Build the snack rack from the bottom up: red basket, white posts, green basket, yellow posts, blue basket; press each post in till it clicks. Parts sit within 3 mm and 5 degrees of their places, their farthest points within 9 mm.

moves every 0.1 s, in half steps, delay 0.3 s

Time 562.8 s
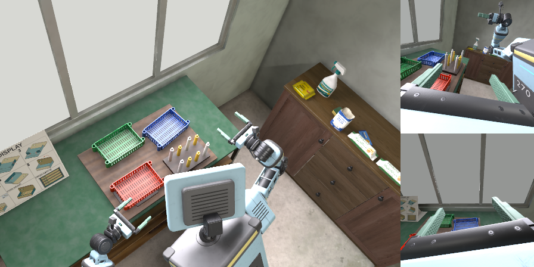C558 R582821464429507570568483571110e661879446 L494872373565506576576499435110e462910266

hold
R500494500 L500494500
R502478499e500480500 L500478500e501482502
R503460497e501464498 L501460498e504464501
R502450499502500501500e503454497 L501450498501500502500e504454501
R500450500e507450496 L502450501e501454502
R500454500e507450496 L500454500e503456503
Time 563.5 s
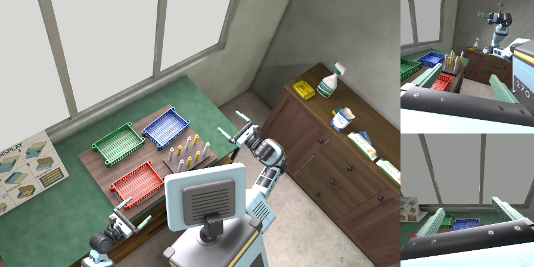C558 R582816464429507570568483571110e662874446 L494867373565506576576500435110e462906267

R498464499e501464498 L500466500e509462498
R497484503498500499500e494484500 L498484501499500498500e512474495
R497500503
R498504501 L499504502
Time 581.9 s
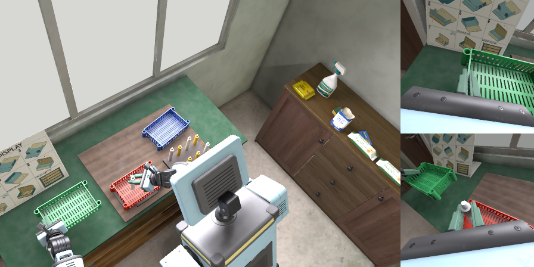C558 R478887412419557514518500598017e580895438 L390899362447555564576499565002e463858264

R485502503
R465504507
R440506511
R419510514e461462484
R410510515e457444489
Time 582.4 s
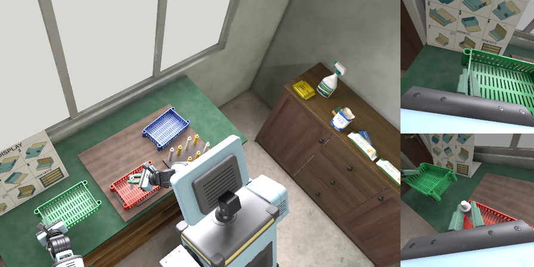C558 R474887412419557514517500598017e578894437 L390899362447555564576499565002e463858264

R415510516e458434490
R440514511e473446495
R468518507e486468501
R486522504e496490502
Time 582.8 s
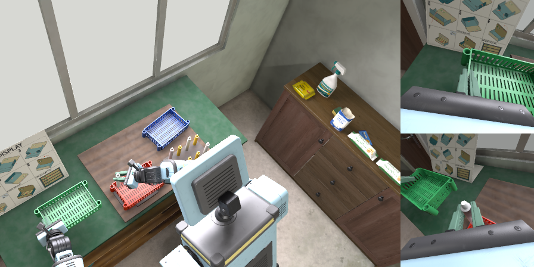C558 R456890416419557514518500598017e569883434 L390899362447555564576499565002e463857264

R496522502e501506498
R500522500
R500526500
R499530502
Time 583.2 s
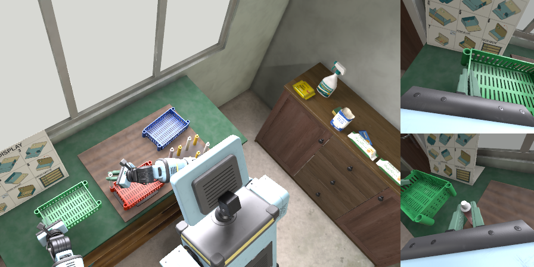C558 R451894417419557515518500598017e567879433 L390899362447555564576499565002e463857264

R496538502498500499500
R496540502
R496548502
R496550502
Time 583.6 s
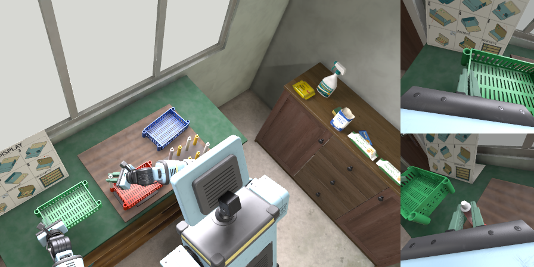C558 R451898417419557514517500598017e568881433 L390899362447555564576499565002e463857264

hold
hold
hold
R497530503
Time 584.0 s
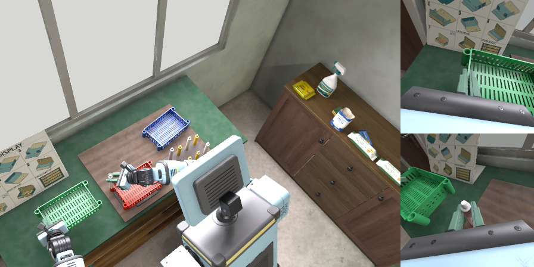C558 R451898417418555514517500599017e568882432 L391899362446555564576499565002e463857264

R500512503
R502504501
R503502500498500496525
R503500500
hold
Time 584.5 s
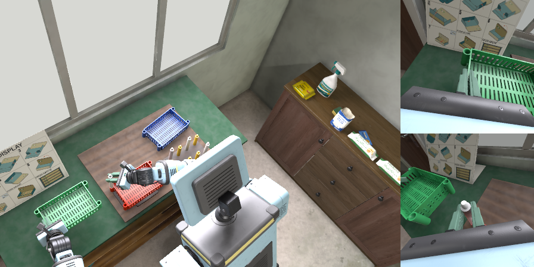C558 R451898417418556514517500599017e568882433 L390899362447555564576499565002e463858264

hold
hold
hold
R500486500
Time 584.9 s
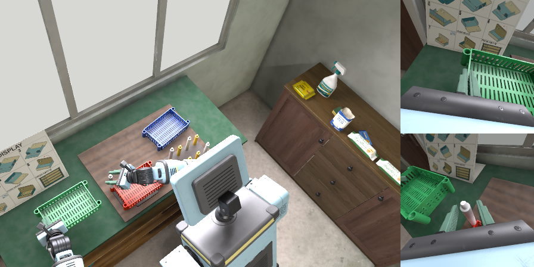C558 R451898417419557514517501599042e568882433 L390899362447555564576499565002e463858264

R500468500
R503444500
R512430505500502500500
R540442521501506498500
R569468536500510497500
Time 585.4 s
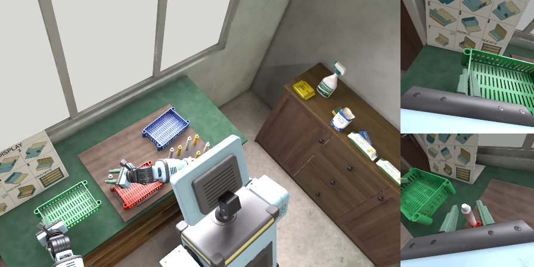C558 R451894417419557514517501599042e567880433 L390899362447555564576499565002e463857264

R586490548498514499500 L502500501
R594504550498514499500
R597510550500514497500
R596510548500516497500
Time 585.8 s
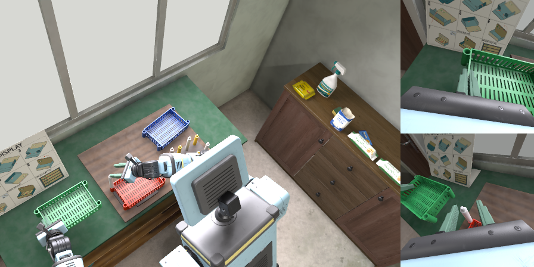C558 R462882422421558518523500597042e574877443 L390899362447555564576499565002e463857264

R596508551498516499500e573512544
R596510551497514497500
R597510550498514496500
R597510550500516497500
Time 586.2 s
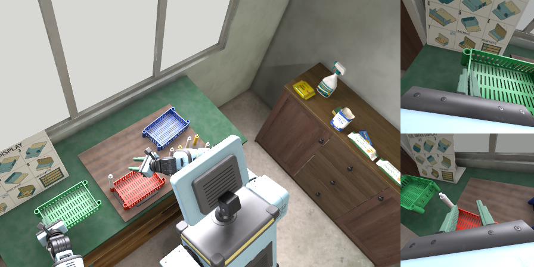C558 R481883432423559526532500595042e585881451 L390899362447555564576499565002e463857264

R597508550500516497500
R597510550498514496500
R596508551498514496500
R597510550500516497500e594496520
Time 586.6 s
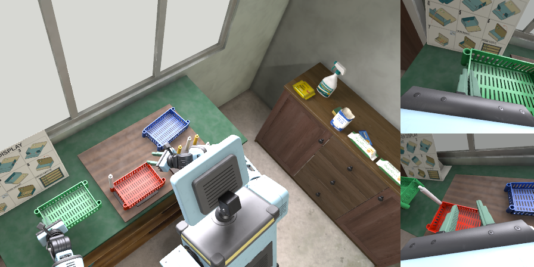C558 R502884443427560534543501591042e603883459 L390899362447555564576499565002e463857264

R597508550498516499500
R597508550498516499500
R597508550500514497500
R596508548500514497500
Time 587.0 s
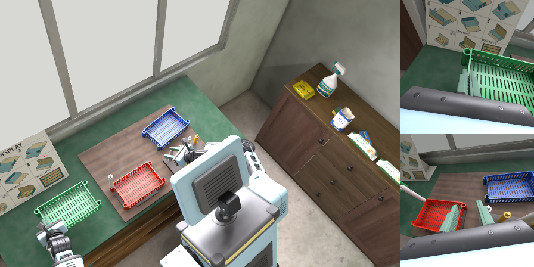C558 R523886454433561541552500585042e622884464 L390899362447555564576499565002e463857264

R596506548500514497500
R596506548498514496500e609460484
R596506548497516497500e613448476
R591510547498514499500
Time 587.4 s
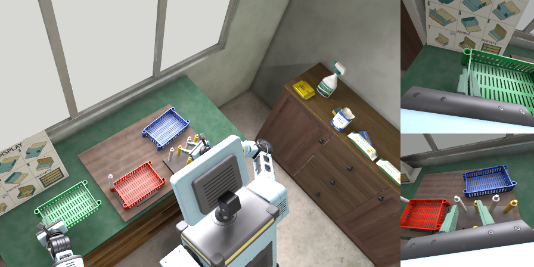C558 R545887465438562548562500579042e646882464 L390899362447555564576499565002e463857264

R574526537500512497500
R548544523500508497500
R524556512500504500500
R509560505
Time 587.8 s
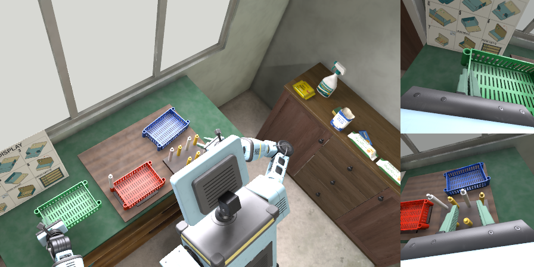C558 R568890476446564554571500571042e674869457 L390899362447555564576499565002e463857264

R502550501
R500536500
R500520500
R500510500
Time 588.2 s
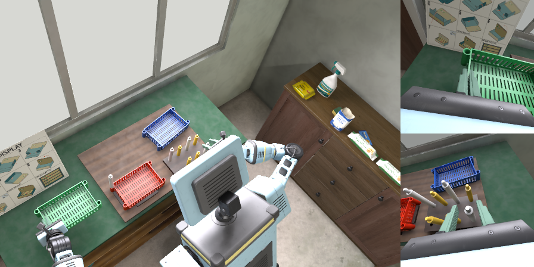C558 R573902479447564556573500569042e679870454 L390899362447555564576499565002e463857264

hold
hold
hold
R500498503500500500490
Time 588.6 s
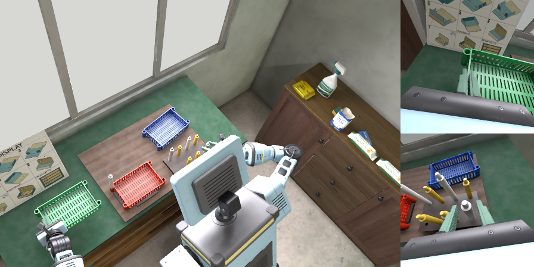C558 R573906479447564556573500569042e679871454 L390899362447555564576499565002e463857264

R500498506500500500460
R499500504500500500463
R499500502
hold
hold
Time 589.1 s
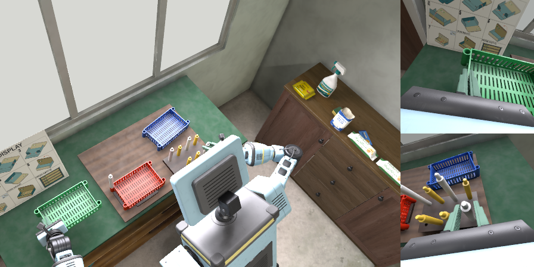C558 R573905479447564556573500569018e679871454 L390899362447555564576499565002e463857264

hold
R500484500
R500464500
R498440499
R494422495
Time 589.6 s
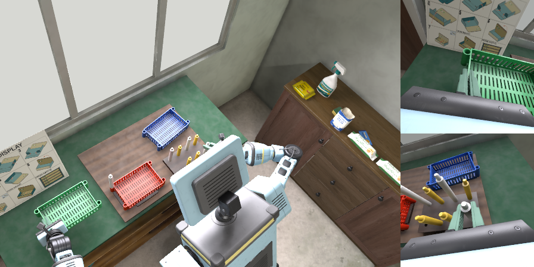C558 R573905479447564556573500569017e679871454 L390899362447555564576499565002e463857264

R488408490500498500500
R479402482500494500500e459490526
R470402477500492500500e440492533
R462410470500492500500e425496538
